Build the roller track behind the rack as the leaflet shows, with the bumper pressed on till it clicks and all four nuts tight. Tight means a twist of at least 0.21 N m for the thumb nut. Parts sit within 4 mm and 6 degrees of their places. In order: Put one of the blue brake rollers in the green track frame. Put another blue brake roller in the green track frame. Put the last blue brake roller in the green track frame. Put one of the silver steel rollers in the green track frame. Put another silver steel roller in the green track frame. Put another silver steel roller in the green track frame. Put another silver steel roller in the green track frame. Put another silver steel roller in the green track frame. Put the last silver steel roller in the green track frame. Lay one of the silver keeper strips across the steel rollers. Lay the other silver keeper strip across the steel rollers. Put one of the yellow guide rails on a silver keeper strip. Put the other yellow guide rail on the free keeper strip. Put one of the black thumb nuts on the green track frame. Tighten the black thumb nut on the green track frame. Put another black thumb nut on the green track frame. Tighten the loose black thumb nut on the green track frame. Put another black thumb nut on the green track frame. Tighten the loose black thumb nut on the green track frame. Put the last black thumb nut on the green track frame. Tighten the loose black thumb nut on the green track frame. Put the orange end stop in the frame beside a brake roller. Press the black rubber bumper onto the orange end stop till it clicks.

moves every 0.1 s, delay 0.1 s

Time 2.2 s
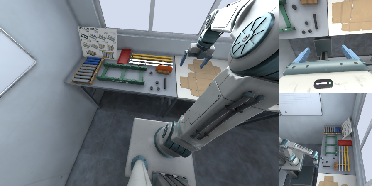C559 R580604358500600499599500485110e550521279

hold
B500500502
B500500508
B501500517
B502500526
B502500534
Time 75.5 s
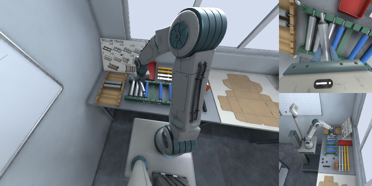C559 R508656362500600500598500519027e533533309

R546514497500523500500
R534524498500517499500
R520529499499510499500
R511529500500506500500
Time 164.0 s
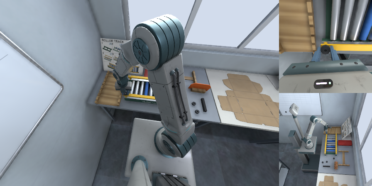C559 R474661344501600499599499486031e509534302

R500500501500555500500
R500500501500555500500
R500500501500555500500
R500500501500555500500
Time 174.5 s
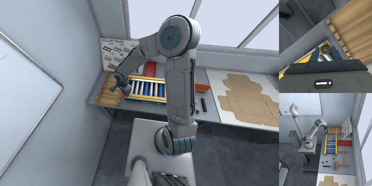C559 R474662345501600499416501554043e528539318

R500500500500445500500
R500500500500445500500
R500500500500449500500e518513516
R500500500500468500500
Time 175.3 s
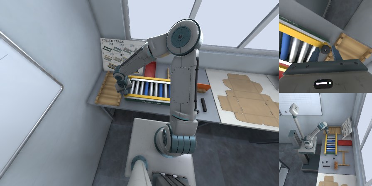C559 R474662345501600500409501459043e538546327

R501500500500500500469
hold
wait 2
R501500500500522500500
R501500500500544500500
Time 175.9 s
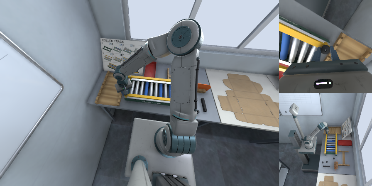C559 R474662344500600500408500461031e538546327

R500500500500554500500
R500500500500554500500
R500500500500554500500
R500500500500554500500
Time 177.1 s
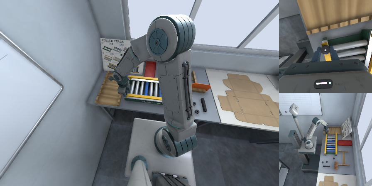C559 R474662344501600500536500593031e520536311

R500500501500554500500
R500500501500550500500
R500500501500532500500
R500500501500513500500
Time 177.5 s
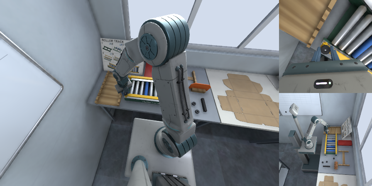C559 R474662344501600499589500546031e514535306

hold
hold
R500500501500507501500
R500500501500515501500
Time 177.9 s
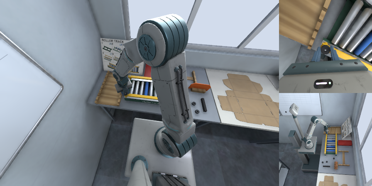C559 R474662344501600499592499540031e513535306

R500500501500518500500
R500500501500518500500
R500500501500519500500
R500500501500519501500
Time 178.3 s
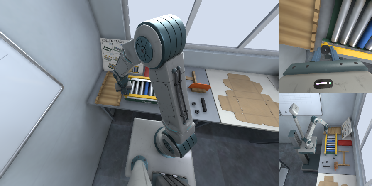C559 R474662344501600499599499514031e512535304

R500500501500519501500
R500500501500519500500
R500500501500519500500
R500500501500519500500
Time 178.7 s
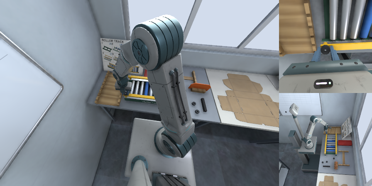C559 R474662344501600499599499486031e510535303

R500500501500519500500
R500500501500519500500
R500500501500519500500
R500500501500519500500
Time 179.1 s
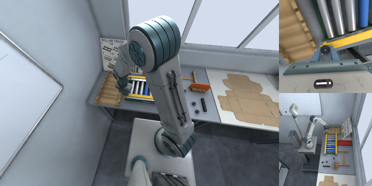C559 R474662344501600499592499460031e508535301

R500500501500520500500
R500500501500519500500
R500500501500514500500
R500500501500510500500
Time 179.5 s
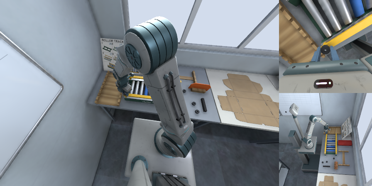C559 R474662344501600499578499437031e506535300

R500500500500497500500
hold
hold
hold
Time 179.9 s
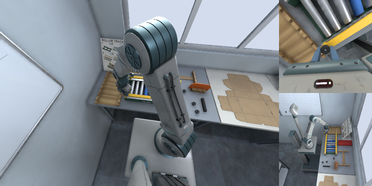C559 R474662344501600499578499437030e506535299

hold
R500500500500505500500
R500500500500510500500
R500500500500509500500
R500500500500505500500
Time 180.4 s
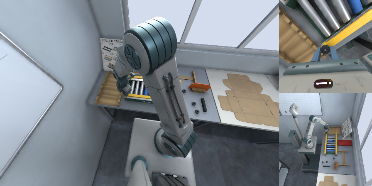C559 R474662344501600499573499432030e505535299

hold
hold
R500500500500502500515
R500500500500502500512
hold
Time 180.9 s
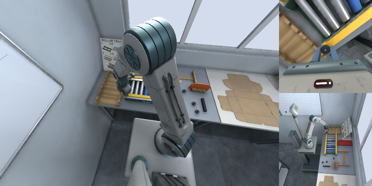C559 R474662344501600499572499431030e505535299

hold
hold
hold
R501491500500499500500
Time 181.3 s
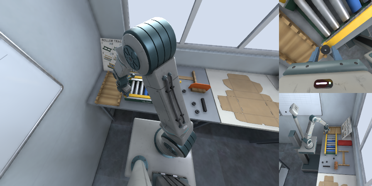C559 R474662344501600499571499430042e505535299

R504481501500498500500
R517472503500493500500
R532471505500486500500
R548481508500478500500
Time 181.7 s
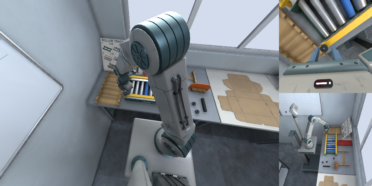C559 R478654345501600499576499435042e510532296

R559493510500473500500
R564500511500471500500
R564500511500471500500
R564500511500471499500
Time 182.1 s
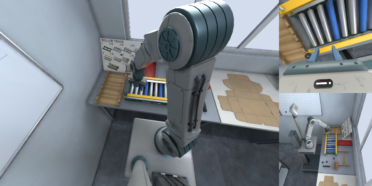C559 R499650348500600499593500463042e523527294

R564500511500470499500
R564500511500470499500
R565500510500470499500
R565500510500470499500
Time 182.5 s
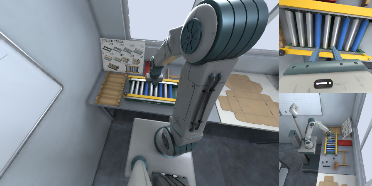C559 R525650352500600499600500505042e535526295

R564500511500470500500
R564500511500471500500
R564500511500471499500
R564500510500470499500
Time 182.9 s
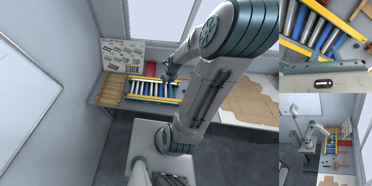C559 R552650357499600499589501546042e546526298

R564500510500470499500
R564500510500471500500
R562501510500472500500
R555504509500474499500
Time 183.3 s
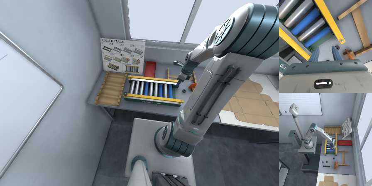C559 R582650361499600499558501582042e559530302

R546507508500478499500
R533511506500484500500
R523515504501489500500
R515517502501493499500
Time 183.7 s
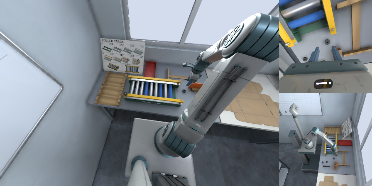C559 R599654364499600498532502595042e570535305

R510518502500496499500
R506519501500497500500
R504520501
R502520500
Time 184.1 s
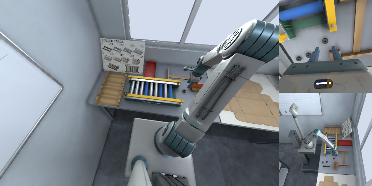C559 R603662364500600499526501597042e576540309

R501520500
R500521500
R500520500
R500517500
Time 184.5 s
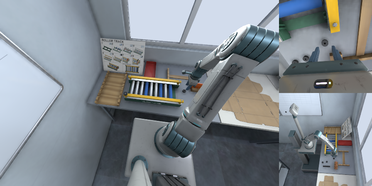C559 R604671364500600499526501597042e579544313

R500513500
R500508500
hold
hold
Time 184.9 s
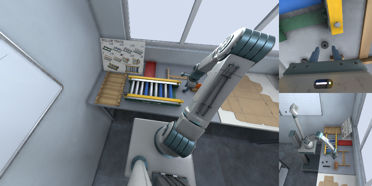C559 R604675364500600499526501596042e580547316

hold
R499507499500499500500
R499514498
R500518498
R500517499
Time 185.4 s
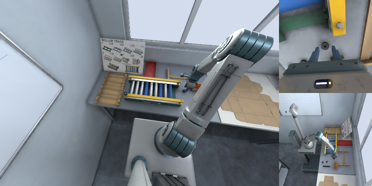C559 R604678364500600499525501597042e581548317

R500514499
R500511500
R500506500
R500502500500500499460
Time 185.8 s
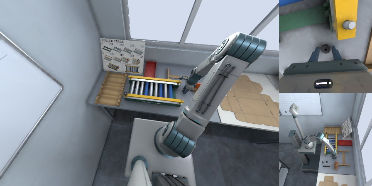C559 R604684363500600499525501597042e583552320

R500500500500500499460
R500500500500500500467
hold
R500498500
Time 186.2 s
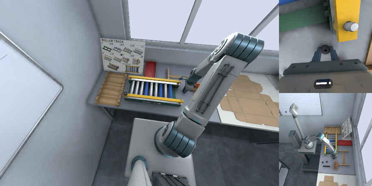C559 R604685364501600499525501597029e583552320

R499490500
R499479500
R500463499e488478483
R499451499e483472477
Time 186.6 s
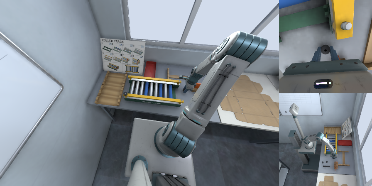C559 R603681364500600499525501597029e581550318

R495441501500498500500
R487441502500496500500
R469453505500490500500
R451471509499483500500
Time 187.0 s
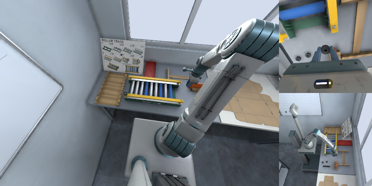C559 R602661364500600500524500597029e573538308

R439487512499479500500
R435496513500478501500
R435500512500478501500
R435500512500478500500
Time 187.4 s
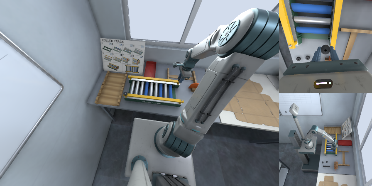C559 R578650369500600499495501600029e564533305

R434500512500478500500
R434500512500478501500
R435500512500478501500
R435501512500478500500
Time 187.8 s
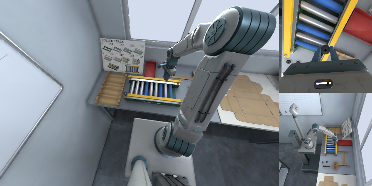C559 R551650374501600499464501593029e556533309

R434500512500478500500
R434500512500478501500
R435500512500478501500
R435500512500477500500
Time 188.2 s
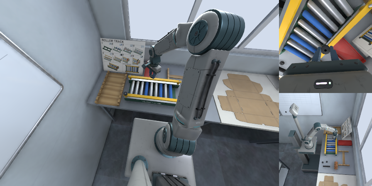C559 R527650379501600499439501580029e548536315

R435500511500478500500
R436500511500479500500
R442500510500480501500e473517517
R450500509501483501500e475516514
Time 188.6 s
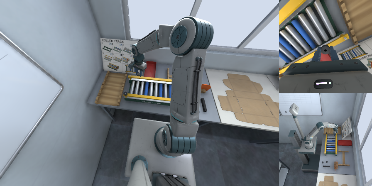C559 R500651384501600499417501556029e538543324

R463502507501487501500
R475505505500491500500
R487508503
R495510501
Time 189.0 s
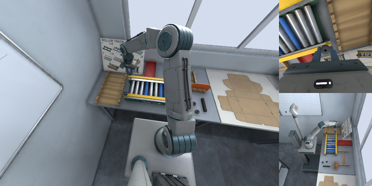C559 R481651388500600499407501536029e530549330

R500509500501500501500
R501507500
hold
hold
